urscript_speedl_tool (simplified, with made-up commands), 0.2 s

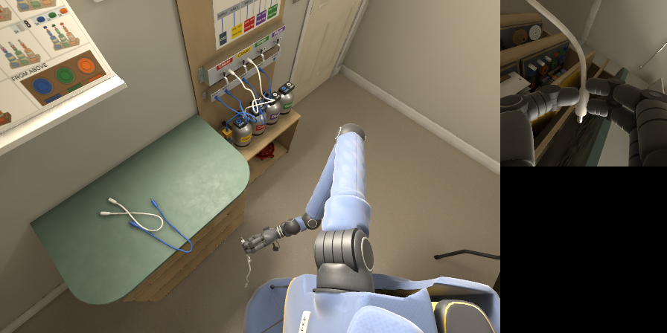R 32 1274 241, -90 30 -31, -11 -85 -52, 7, tips 0 -16 158, 15 12 160, -15 14 160. Base. Camera 1950, 4 88 48, 100 -5 0

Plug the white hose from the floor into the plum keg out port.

speedl(in_tool([-0.178, 0.097, -0.069, -0.37, -0.64, 1.06]), a=5)
rq_move(255)
set_thumb([0.000, 0.000, 0.000])
set_index([0.000, 0.000, 0.000])
set_middle([0.000, 0.000, 0.000])
set_base([0.000, 0.000, 0.00])
